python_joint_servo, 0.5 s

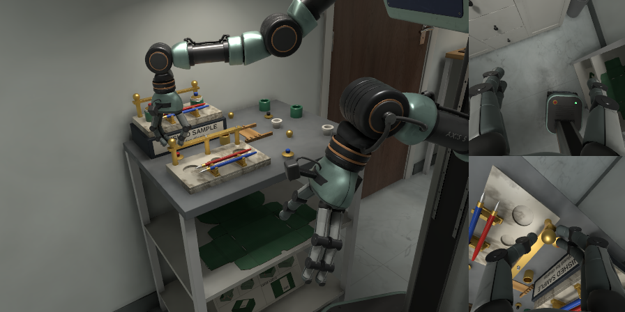R joints 44 6 45 4 -89 23, 630 -294 104, 0 0 -100, 89 -45 0, 29, tips 0 -24 146, 12 23 146, -12 22 147. L joints -13 1 125 1 -87 91, 431 241 142, 42 0 -91, 0 -100 0, 126, tips 0 75 145, 12 -74 147, -12 -74 147. Torso joints 882. Base. Camera 584 670 534, -12 -88 -46, -98 16 -6
right.servo_j([0.769, 0.099, 0.788, 0.069, -1.559, 0.399])
right.gripper.move(0.029)
right.move_thumb(0.000, -0.024, 0.146)
right.move_index(0.012, 0.023, 0.146)
right.move_middle(-0.012, 0.022, 0.147)
left.servo_j([-0.227, 0.026, 2.188, 0.023, -1.525, 1.586])
left.gripper.move(0.126)
left.move_thumb(0.000, 0.075, 0.145)
left.move_index(0.012, -0.074, 0.147)
left.move_middle(-0.012, -0.074, 0.147)
torso.move(0.882)
base.move(0.000, 0.000, 0.000)

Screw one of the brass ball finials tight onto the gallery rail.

right.servo_j([0.773, 0.103, 0.780, 0.071, -1.554, -0.755])
right.move_thumb(0.000, -0.024, 0.145)
right.move_index(0.012, 0.022, 0.146)
